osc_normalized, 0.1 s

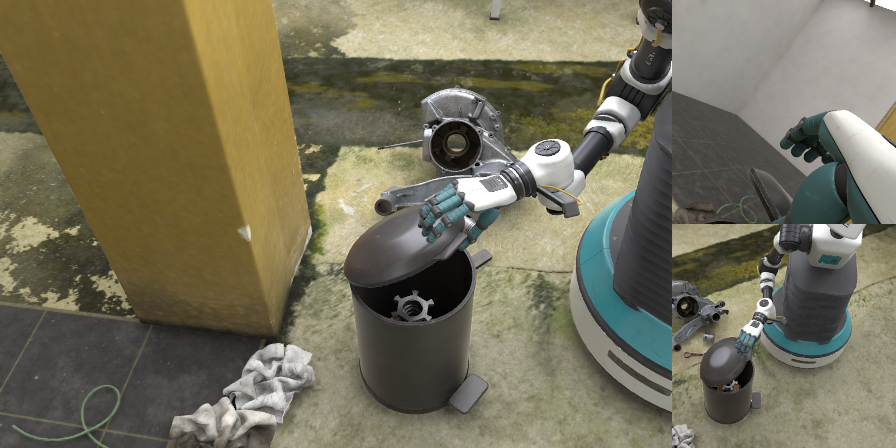R 523 -307 508, 67 -22 -71, 67 -23 70, 76, tips 14 0 124, 21 91 126, 4 91 125, -12 92 122, -28 94 108. Camera 1152 204 1441, -41 -54 -74, -73 68 -9

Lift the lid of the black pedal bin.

[0.012, -0.095, 0.105, 0.016, 0.017, -0.088, -0.45, 0.000, 0.000, 0.000, 0.000, 0.000, 0.000, 0.000, 0.000, 0.000, 0.000, 0.000, 0.000, 0.000, 0.000, 0.000]
